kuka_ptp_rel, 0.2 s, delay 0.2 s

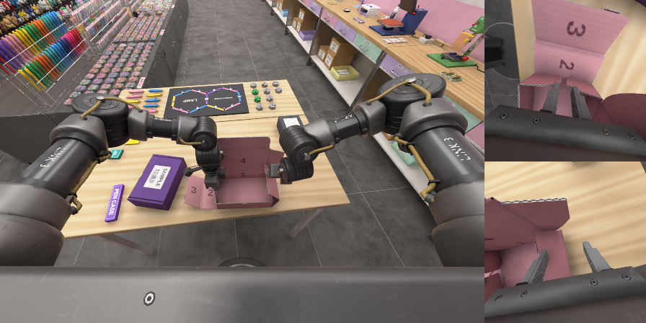R joints 88 18 -117 120 -72 -43 11, 487 -147 133, 47 1 -88, 2 -100 0, 66. L joints 81 14 -110 97 -69 -11 83, 466 110 73, 0 0 -100, 100 1 0, 23. Torso joints 828. Base. Head 0 54. Camera 121 0 715, 59 0 -81, 0 -100 0

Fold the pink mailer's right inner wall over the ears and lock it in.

R: PTP_REL {A1 -2.00, A2 -1.49, A3 -0.26, A4 -2.56, A5 0.93, A6 -1.12, A7 -1.04}
R: GRIP(66.4)
L: GRIP(24.5)
